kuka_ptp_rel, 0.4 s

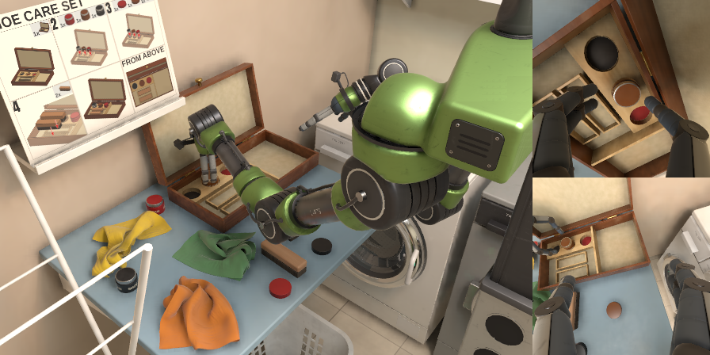R joints 17 8 140 53 -104 103, 528 -241 1102, 64 0 -77, -13 -98 -11, 126, tips 0 -75 146, 12 74 147, -12 74 147. L joints -15 41 67 17 -63 158, 757 2 960, 11 -8 -99, 81 -57 13, 65, tips 0 42 145, 12 -40 147, -12 -40 146. Torso joints 619. Base. Camera -179 808 1815, 53 -61 -59, -75 -66 -1

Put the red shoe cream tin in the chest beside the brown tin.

L: PTP_REL {A1 5.11, A2 -6.45, A3 11.71, A4 -0.57, A5 -0.42, A6 2.79}
L: GRIP(69.8)
